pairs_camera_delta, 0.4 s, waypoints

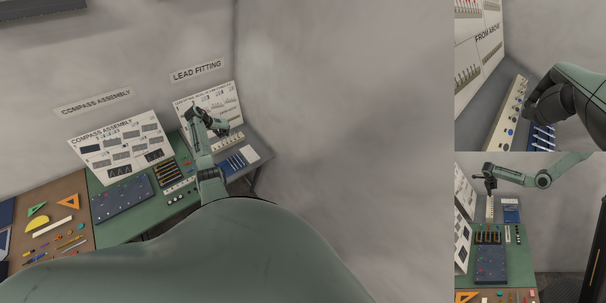R -34 -98 984, 8 59 81, 91 -38 18, 0, tips 20 47 149, 22 66 150, 8 54 76, -13 52 67. Base. Head 14 56. Camera 1689, 0 -56 -83

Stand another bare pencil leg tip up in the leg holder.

position x=+1 y=+1 z=+3 rotation rx=-0.2 ry=+0.3 rz=+0.3 thumb thumb_x=+2 thumb_y=+11 thumb_z=-3 index index_x=+2 index_y=-10 index_z=-3 middle middle_x=+0 middle_y=-1 middle_z=+1 ring ring_x=+0 ring_y=+0 ring_z=+0 | base forward=+0 left=+0 turn_left=+0.0
